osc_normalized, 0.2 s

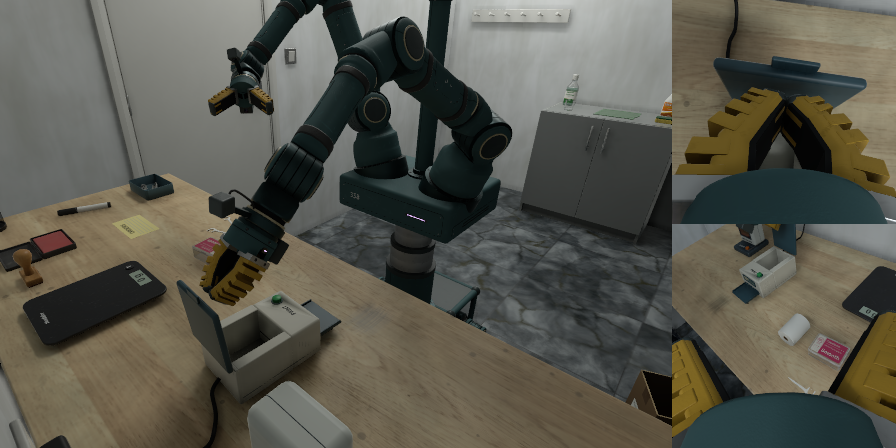R 480 -217 314, 63 68 -36, 73 -68 0, 87. L 801 165 171, 72 -4 -70, -6 -100 0, 0. Camera 1020 594 511, -64 -61 -46, -69 73 0

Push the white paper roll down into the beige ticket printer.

[0.000, 0.000, 0.000, 0.000, 0.000, 0.000, -1.00, -0.128, -0.062, 0.040, 0.019, 0.019, -0.177, 0.70]
